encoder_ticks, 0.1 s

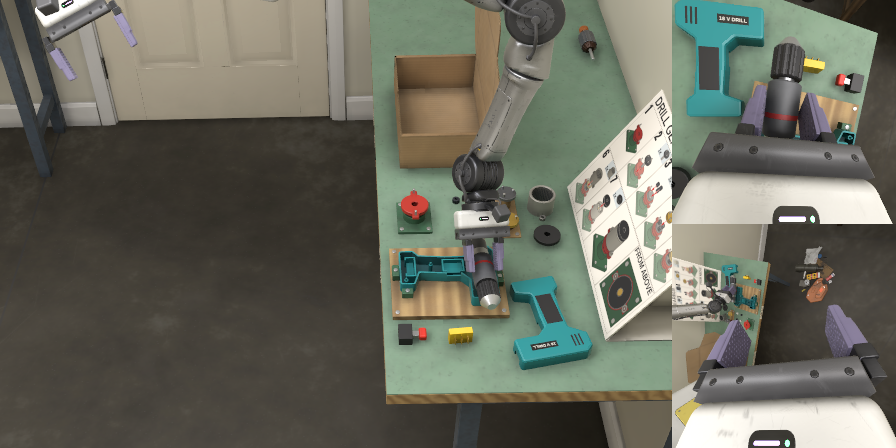R joints 73 30 -59 130 73 -82 -124, 409 -7 606, 26 57 -78, 65 -70 -30, 94. L joints -26 70 -48 90 -54 -40 -32, 196 576 108, 65 28 -70, 39 -92 0, 42. Torso joints 624. Base. Camera 1435 746 1453, -66 -25 -71, -32 95 -3
2874,2389,1374,3530,2877,1113,641,94,1752,2850,1497,3070,1433,1598,1686,42,624,0,0,2048

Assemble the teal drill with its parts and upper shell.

2874,2389,1374,3530,2877,1113,641,94,1740,2840,1493,3036,1339,1617,1741,32,624,0,0,2048
